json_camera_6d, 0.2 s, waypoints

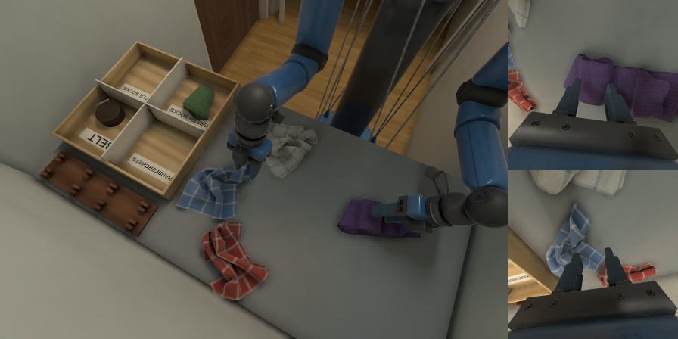R -20 -3 666, -9 55 83, 82 52 -25, 39. L 338 118 666, -46 21 86, 85 38 36, 42. Base. Camera 731, -4 -37 -93
{"right": {"position": [-0.020, -0.003, 0.666], "rotation": [0.567, -0.655, 0.499, 0.819, 0.515, -0.253], "gripper": 0.039}, "left": {"position": [0.338, 0.118, 0.666], "rotation": [0.247, -0.902, 0.353, 0.852, 0.376, 0.363], "gripper": 0.042}, "base": [0.000, 0.000, 0.000]}

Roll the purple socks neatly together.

{"right": {"position": [-0.020, -0.003, 0.666], "rotation": [0.567, -0.655, 0.499, 0.819, 0.515, -0.254], "gripper": 0.039}, "left": {"position": [0.339, 0.113, 0.652], "rotation": [0.264, -0.900, 0.346, 0.893, 0.364, 0.266], "gripper": 0.042}, "base": [0.000, 0.000, 0.000]}
